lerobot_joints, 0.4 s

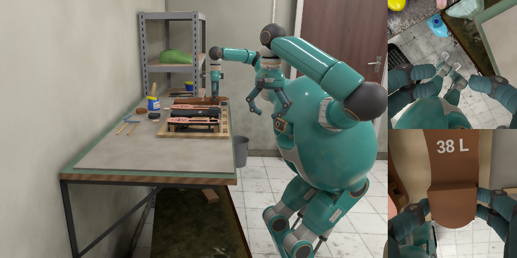R joints 111 131 -68 124 116 -97 132, 314 -450 93, 1 -1 -100, -34 -94 1, 48, tips 0 -32 145, 12 33 146, -12 33 146. L joints 128 92 -55 116 -54 115 15, 367 273 199, 0 0 -100, 65 -76 0, 35, tips 0 27 130, 12 -26 131, -12 -26 131. Torso joints 372. Base. Camera 786 1087 466, -21 -92 -33, -97 23 -1
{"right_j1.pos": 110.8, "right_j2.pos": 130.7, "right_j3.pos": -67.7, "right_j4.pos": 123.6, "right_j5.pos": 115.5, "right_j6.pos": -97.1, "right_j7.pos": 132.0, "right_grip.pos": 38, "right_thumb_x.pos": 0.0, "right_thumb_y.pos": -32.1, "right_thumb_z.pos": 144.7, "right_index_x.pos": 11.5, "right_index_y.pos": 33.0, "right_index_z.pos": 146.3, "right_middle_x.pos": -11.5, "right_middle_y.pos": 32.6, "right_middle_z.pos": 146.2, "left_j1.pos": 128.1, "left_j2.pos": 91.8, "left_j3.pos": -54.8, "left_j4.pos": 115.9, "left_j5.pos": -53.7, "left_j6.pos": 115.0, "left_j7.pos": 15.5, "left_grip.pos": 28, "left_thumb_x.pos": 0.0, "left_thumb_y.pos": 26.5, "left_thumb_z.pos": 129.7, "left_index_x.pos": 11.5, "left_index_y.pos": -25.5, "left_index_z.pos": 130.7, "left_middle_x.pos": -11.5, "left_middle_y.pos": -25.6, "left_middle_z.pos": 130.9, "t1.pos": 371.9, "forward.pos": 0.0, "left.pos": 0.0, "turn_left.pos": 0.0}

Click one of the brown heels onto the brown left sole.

{"right_j1.pos": 110.8, "right_j2.pos": 130.7, "right_j3.pos": -67.5, "right_j4.pos": 123.3, "right_j5.pos": 115.9, "right_j6.pos": -97.4, "right_j7.pos": 131.9, "right_grip.pos": 30, "right_thumb_x.pos": 0.0, "right_thumb_y.pos": -33.0, "right_thumb_z.pos": 144.7, "right_index_x.pos": 11.5, "right_index_y.pos": 32.2, "right_index_z.pos": 146.4, "right_middle_x.pos": -11.5, "right_middle_y.pos": 31.8, "right_middle_z.pos": 146.4, "left_j1.pos": 128.1, "left_j2.pos": 91.8, "left_j3.pos": -54.9, "left_j4.pos": 116.0, "left_j5.pos": -53.7, "left_j6.pos": 114.9, "left_j7.pos": 15.5, "left_grip.pos": 28, "left_thumb_x.pos": 0.0, "left_thumb_y.pos": 26.1, "left_thumb_z.pos": 129.6, "left_index_x.pos": 11.5, "left_index_y.pos": -24.8, "left_index_z.pos": 130.6, "left_middle_x.pos": -11.5, "left_middle_y.pos": -25.1, "left_middle_z.pos": 130.8, "t1.pos": 372.1, "forward.pos": -0.1, "left.pos": -0.1, "turn_left.pos": 0.0}
